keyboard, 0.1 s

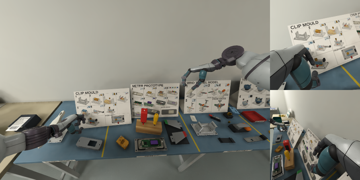R 364 343 496, -29 91 -30, -72 0 70, 34, tips 21 31 153, 30 86 154, 6 86 154. L -372 601 357, 37 91 20, 7 19 -98, 11, tips 24 -36 133, 26 -81 136, 9 -54 93. Base. Camera 688, 0 61 79, 100 0 0

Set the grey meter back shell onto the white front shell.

R> x1 L> s7
